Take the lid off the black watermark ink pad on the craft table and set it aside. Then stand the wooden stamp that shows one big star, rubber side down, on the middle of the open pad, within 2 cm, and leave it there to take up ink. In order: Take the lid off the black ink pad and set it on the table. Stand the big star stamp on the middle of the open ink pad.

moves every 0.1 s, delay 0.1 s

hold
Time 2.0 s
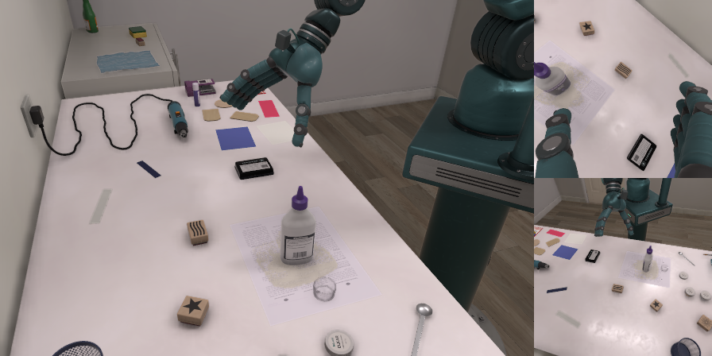C533 R498582426449578464421474556126t500424645i535574647m512574647r488574647l465574647

Ri500503499l500503499
Ri500511495l500511495
Ri500517491l500517491
Ri500520489l500520489
hold
Ri500513491l500513491
Ri500507494l500507494
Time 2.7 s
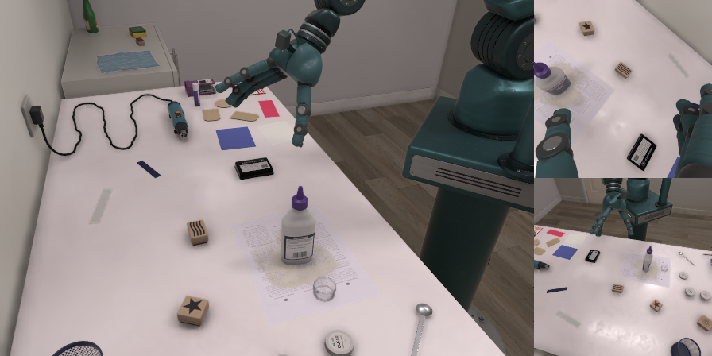C533 R498582426449578464421474556126t500424645i535595636m512574647r488574647l465595636

hold
Ri500504496l500504496
R499502503500501500500t500504500m500496500r500496500
R499504507499503499500t500507500m500493500r500493500
R497509514498507498500t500510500m500490500r500490500
R496513520497511497500t500511500m500490500r500490500
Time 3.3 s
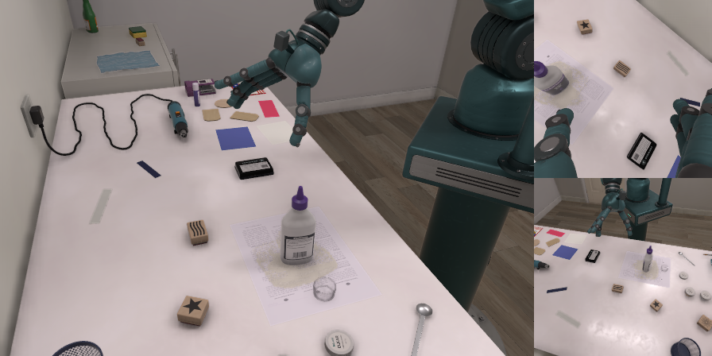C533 R498583428448578465422475558121t500428645i535599633m512568647r488568647l465599633

R495518527496513496500t500510499m500489499r500489499
R496520531495515496500t500508499m500489499r500489499
R496523534495517496500t500507500m500489500r500489500
R496524534495517496500t500506500m500490500r500490500
R496524535495517496500t500507499m500494500r500494500
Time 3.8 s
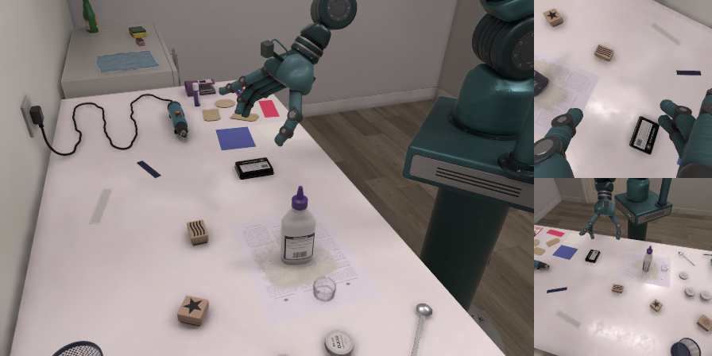C533 R495593442446579472437484576094t500440645i535599633m512552646r488552646l465599633

R497525534494517497500t500508499m500495500r500495500
R498527534494517497500t500509499m500496500r500496500
R498530534495517497500t500507500m500499500r500499500
R496531532496516497500t500507501i500503498m500491500r500491500l500503498
R495533527496514497500t500499500i500504496m500499500r500499500l500504496
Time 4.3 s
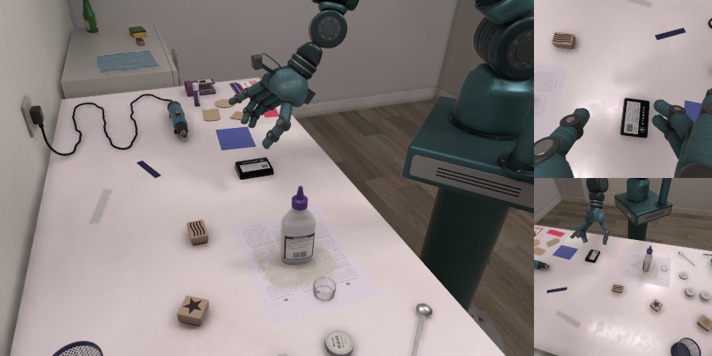C533 R494606458444580480460495592079t500449644i535599633m512546647r488546647l465599633

R494529518497509498500t500502500
R494522510499505499500m500501500r500501500
R495513503500502500500t500504500m500501500r500501500
Rm500501500r500501500
Rt500503500
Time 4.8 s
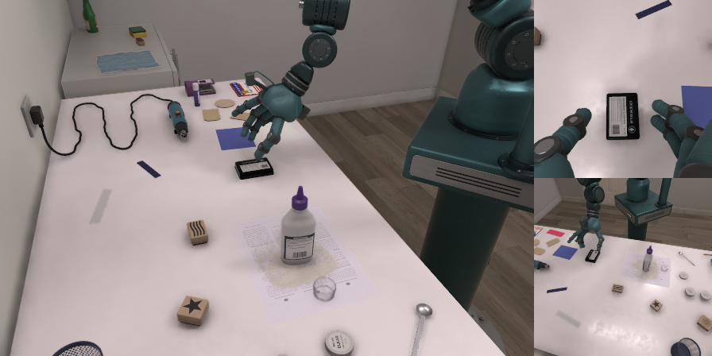C533 R491617465444581484471499596074t500451645i535602629m512544647r488544647l465602629

hold
R500500500
R499501500500500499500
R496505499502500495500
R492509497503500490500
R490511496505500485500
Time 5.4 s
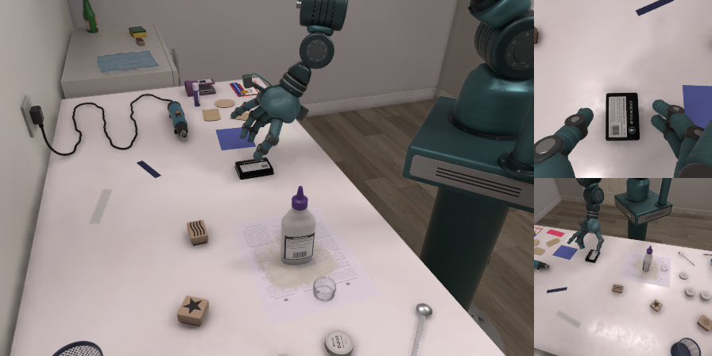C533 R490618464447583485471499596073t500453645i535603629m512544647r488544647l465603629

R491512497505500482500
R492512497506500481500
R492512498506500480500
R493512498506500480500
R494513498506500481500
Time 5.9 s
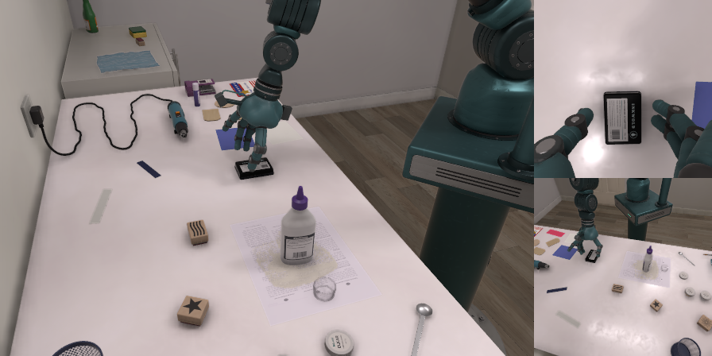C533 R487624463474596493471499596073t500453645i535603629m512544647r488544647l465603629

R496515499505500485500
R498515498503500490500
R499514500502500495500
R499512500
R500507500
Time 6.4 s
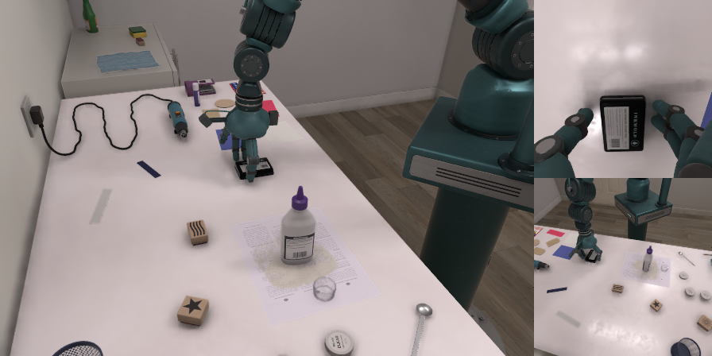C533 R486631463493600499471499596073t500453645i535603629m512544647r488544647l465603629

R500503500
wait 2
R500501500t500502500m500498500r500498500
Rt500505500m500494500r500494500
Rt500509500m500491500r500491500
Rt500512500m500489500r500488500
R500502500t500512500m500488500r500488500
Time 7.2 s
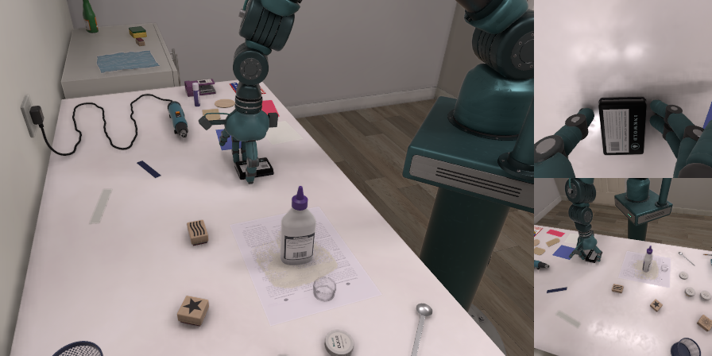C533 R485631463493600499471499596068t500455644i535603629m512540647r488541646l465603629

Rt500512500m500495500r500490500
Rt500507500m500495500r500495500
Rt500507499i500499501m500495499l500499501
Rt500519496i500497503m500484496r500486497l500497503
R500502501500500501500t500532490i500495505m500475492r500476493l500495505
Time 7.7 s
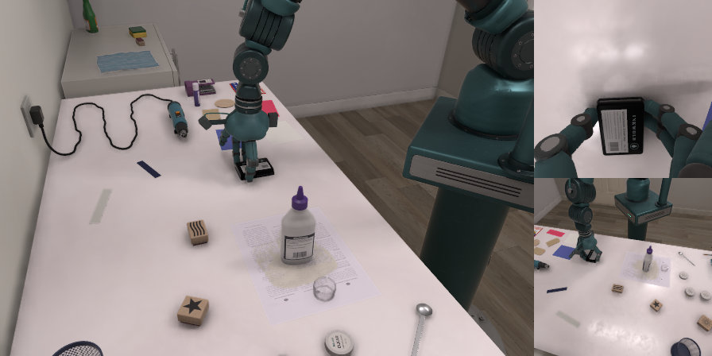C533 R485631463493600499470499596054t500461645i535602629m512532647r488533647l465602629

R501501501498500505500t500534489i500494505m500473492r500473492l500494505
R502501501496500509500t500535488i500494505m500472491r500473492l500494505
R502499501495500512500i500494505l500494505
R502499501495500512500i500493505l500493505
R502498501495500513500
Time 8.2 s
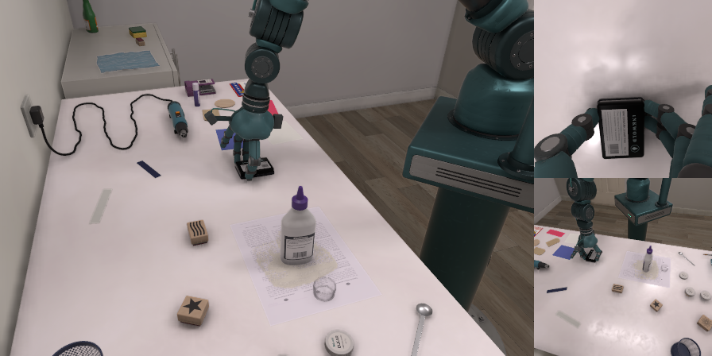C533 R486631463482598495471500596050t500463644i535595636m512531646r488532646l465595636

R503497501496500513500t500534489i500494504l500494504
R503497501496500513500i500494504l500494504
R503497500496500513500
R502498501495500513500
R502497501496501513500
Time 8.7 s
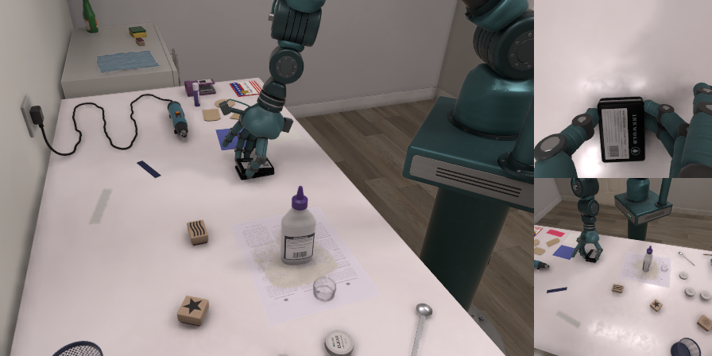C533 R486629463463592488471500596051t500463644i535586642m512531646r488532646l465586642

R502495501497501509500
R501491499
R500485500
R499480499
R500478500
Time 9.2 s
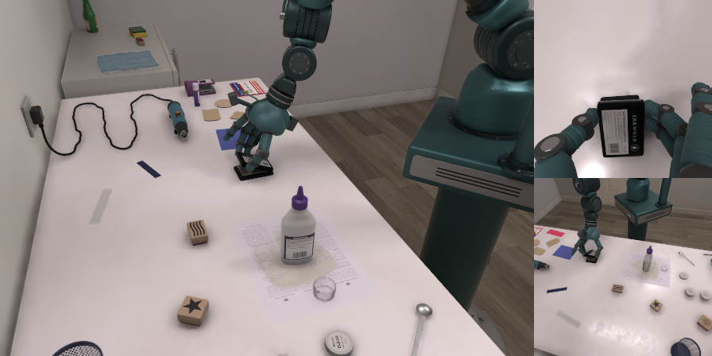C533 R487625463454588486471500596051t500463644i535585642m512531646r488532646l465585642

R500480500
R500488501
R500495500
hold
hold
R497501493500499499500t500529492m500476494r500477495
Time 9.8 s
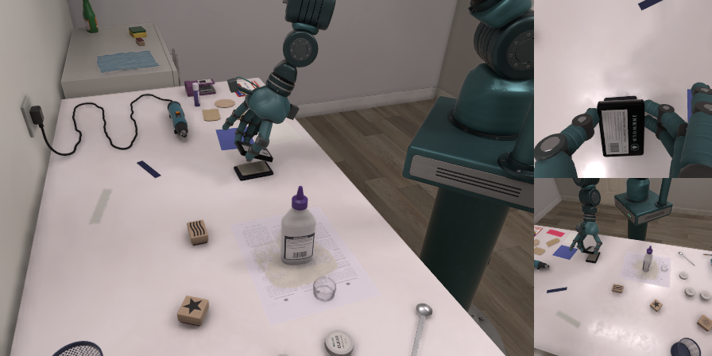C533 R487618463454587486471500596051t500463644i535585642m512531646r488532646l465585642

R492502484501499497500t500522495m500481496r500482497
R486503470503497492500t500518496m500484496r500485497
R481503460506496487500t500515497m500486497r500487497
R479504454507495484500t500513498m500487497r500488498
R477505451508496483500t500512498m500489498r500489498
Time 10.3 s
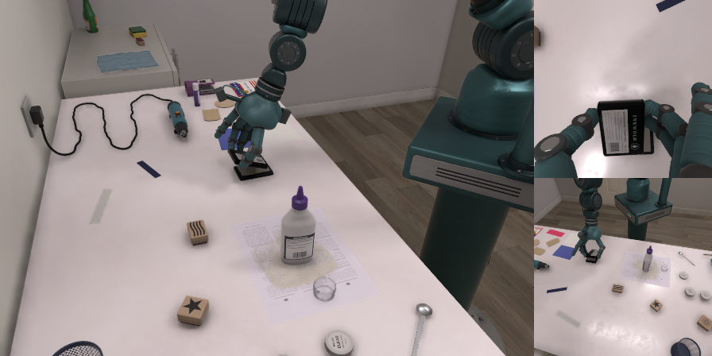C533 R483620453462592487468500595051t500462644i535585642m512532647r488533647l465585642

R478510453507496483500t500512499r500490499
R480514457507496484500t500511499
R486519470505497489500m500490498r500491499
R492520482502498494500m500491498r500492498
R497518494t500511498
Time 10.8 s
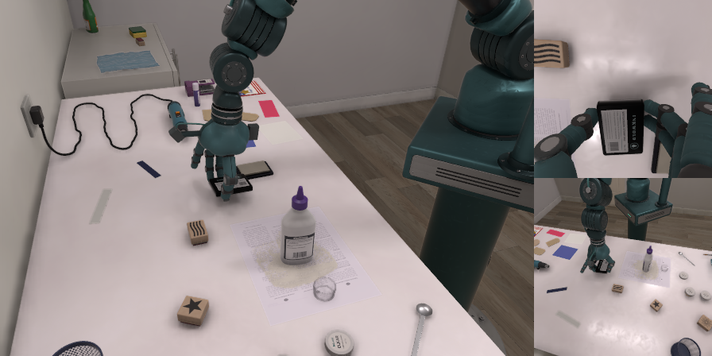C533 R473625432488599497461498592052t500461644i535585642m512532647r488532647l465585642

R499513498
R500507500t500510499
hold
hold
Rr500493499
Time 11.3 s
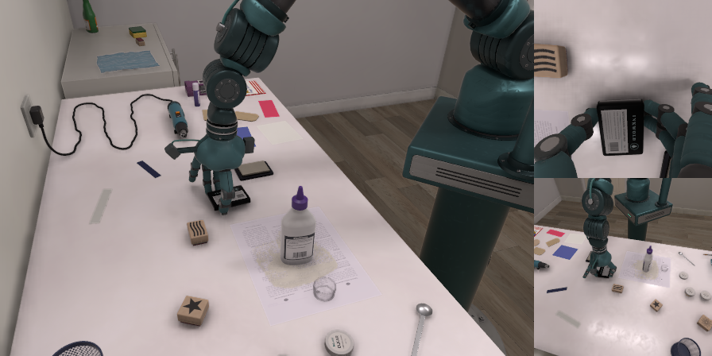C533 R473631431490599497461499592052t500461644i535585642m512532647r488532646l465585642

hold
R500500500t500505499m500496499r500496499
R500501500t500501500m500500501r500499500
Rt500499500m500501500r500501500
Rt500499500
Rt500499500m500501500r500501500
Rt500498500m500501500r500501500
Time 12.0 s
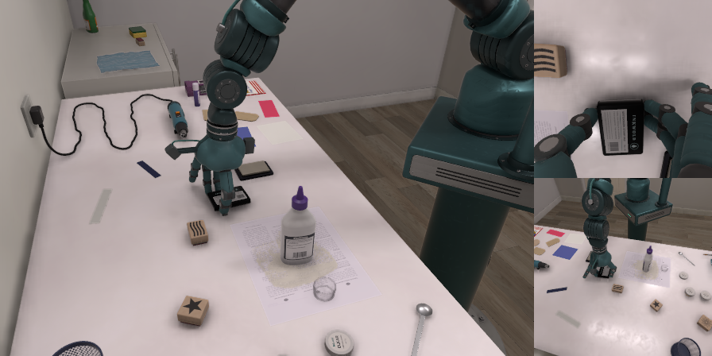C533 R473631431490599497461499592056t500460644i535585642m512533647r488534647l465585642

Rt500495500i500501499m500505500r500505500l500501499
Rt500494500i500509494m500507500r500506500l500509494
Rt500496500i500513491r500506500l500510493
Rt500499500i500514490l500511492
Rt500501500i500508494l500509493
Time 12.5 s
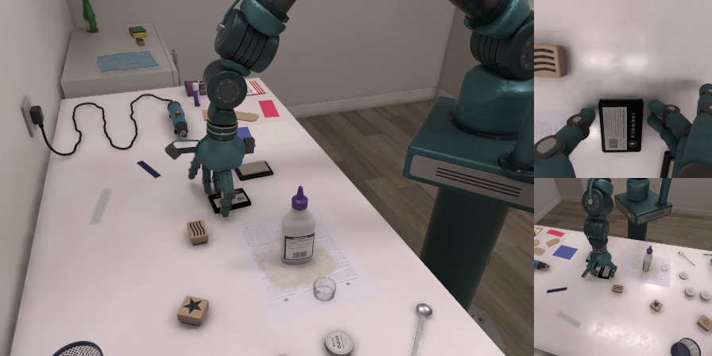C533 R473631431490599497461499592066t500455644i535594636m512540647r488540647l465592637

R500499500t500499500i500505495m500503500r500503500l500508493
R500493500t500499500i500504496l500506495
R500484499
R500473496499498501500i500503498
R501466490498495502500l500501499
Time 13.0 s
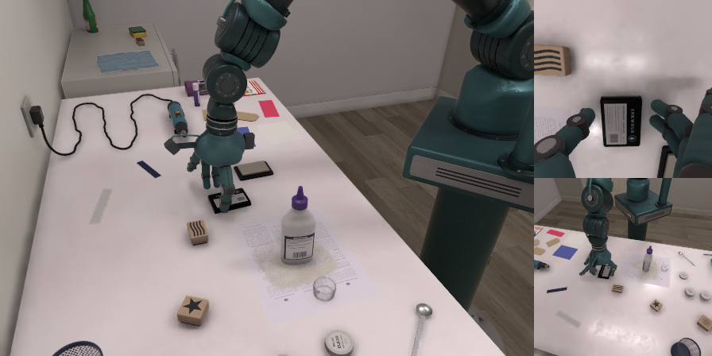C533 R473627431490599497461499592069t500455644i535598633m512542647r488542647l465602630

R500470479497490504500i500504496
R500481469495486506500
R500492463494484507500
R500495462493483508500
R500498462493483508500
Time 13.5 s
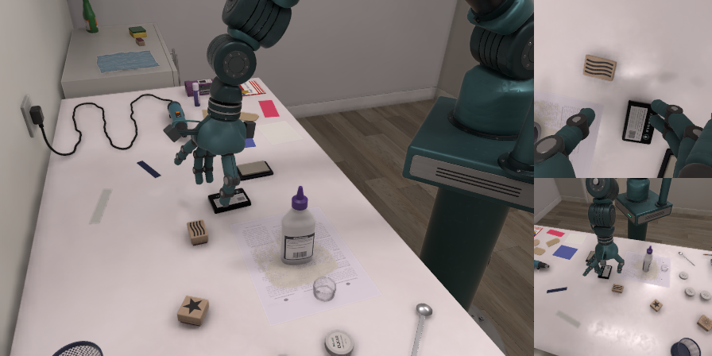C533 R473617418483598487443501582069t500455644i535602629m512543647r488543647l465603629

R500498462493483508500
R500498461493483508500
R500498463493483508500
R500498463492483508500
R500498462492483508500
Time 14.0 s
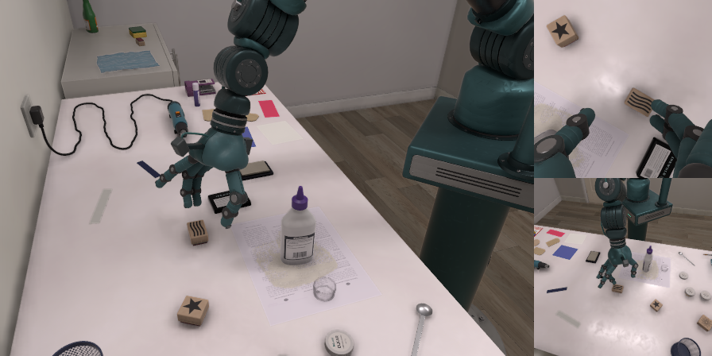C533 R473616399476592471422500563069t500455644i535602629m512543647r488543647l465603629

R499498462493483508500
R499498462493483508500
R499499462493483508500
R499500463493483508500
R499502461493484507500
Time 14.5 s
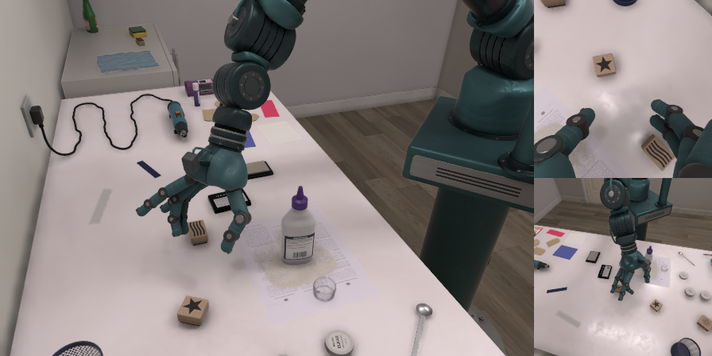C533 R473615380475585453408494539069t500455644i535602629m512543647r488543647l465603629

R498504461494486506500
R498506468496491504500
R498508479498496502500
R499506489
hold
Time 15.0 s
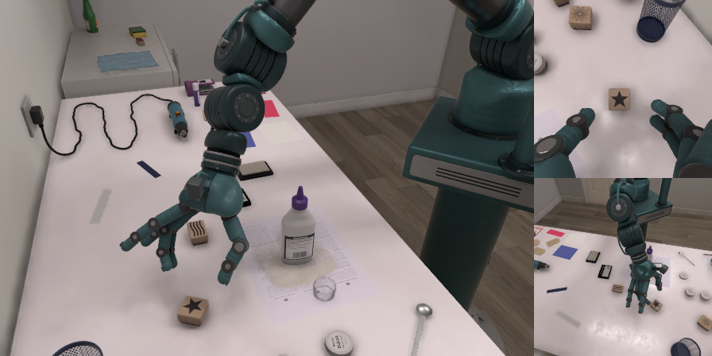C533 R472617365478580444403490523069t500455644i535602629m512543647r488543647l465603629

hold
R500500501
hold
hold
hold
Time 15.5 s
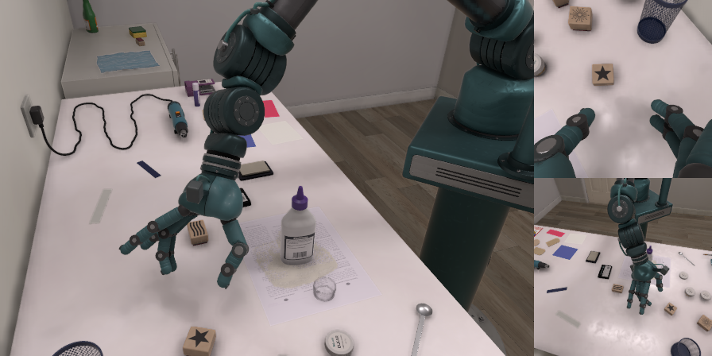C533 R472617365478579443403490523069t500455644i535602629m512543647r488543647l465603629

R500501494t500502500m500498500r500498500
R500503486500499500500t500505500m500495500r500495500
R501506476500497500500
R501510471500496501500t500505500m500495500r500495500
R501518472499496501500t500505500m500496500r500496500
